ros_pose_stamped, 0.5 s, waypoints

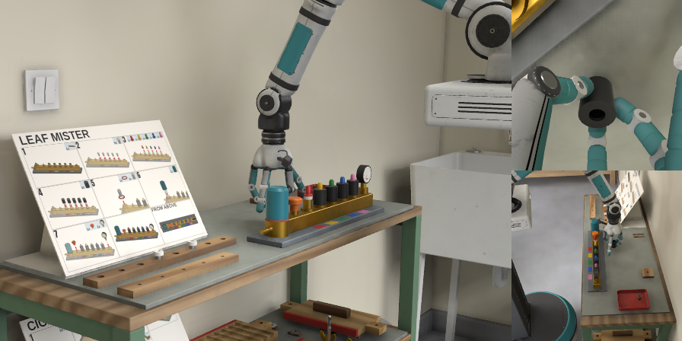R 590 -34 65, 0 0 -100, 98 -18 0, 25, tips 0 -19 145, 103 -34 138, 13 17 146, -12 18 147, -103 -34 137. Camera -163 1670 441, 42 -89 -16, -90 -43 1
pose: {position: {x: 0.5900, y: -0.0343, z: 0.0650}, orientation: {x: 0.768, y: 0.640, z: 0.000, w: 0.001}}
gripper: {position: 0.0252}
thumb: {thumb_x: 0.0000, thumb_y: -0.0188, thumb_z: 0.1455}
index: {index_x: 0.1026, index_y: -0.0336, index_z: 0.1380}
middle: {middle_x: 0.0129, middle_y: 0.0169, middle_z: 0.1460}
ring: {ring_x: -0.0123, ring_y: 0.0179, ring_z: 0.1468}
little: {little_x: -0.1033, little_y: -0.0338, little_z: 0.1370}

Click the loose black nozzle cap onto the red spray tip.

pose: {position: {x: 0.5218, y: -0.0221, z: 0.1604}, orientation: {x: 0.768, y: 0.640, z: 0.000, w: 0.000}}
gripper: {position: 0.0104}
thumb: {thumb_x: 0.0000, thumb_y: 0.0087, thumb_z: 0.1259}
index: {index_x: 0.0941, index_y: -0.0303, index_z: 0.1431}
middle: {middle_x: -0.0051, middle_y: -0.0041, middle_z: 0.1290}
ring: {ring_x: 0.0046, ring_y: -0.0066, ring_z: 0.1274}
little: {little_x: -0.0914, little_y: -0.0301, little_z: 0.1440}
